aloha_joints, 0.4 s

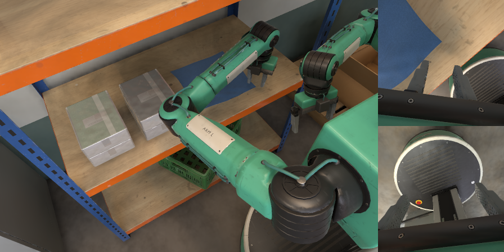R joints 75 28 -80 137 97 -98 122, 283 -69 688, -25 -1 -97, -20 -98 7, 110. L joints 74 11 -76 94 73 -100 23, 543 -52 663, 2 -3 -100, -83 -55 0, 40. Torso joints 350. Camera 5 480 1412, 54 -23 -81, -49 -87 -7
[1.285, 0.193, -1.323, 1.646, 1.283, -1.744, 0.402, 0.37, 1.311, 0.483, -1.399, 2.391, 1.693, -1.703, 2.128, 1.00, 0.350]

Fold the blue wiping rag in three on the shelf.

[1.257, 0.148, -1.336, 1.511, 1.230, -1.702, 0.470, 0.37, 1.311, 0.483, -1.399, 2.392, 1.693, -1.703, 2.128, 1.00, 0.350]
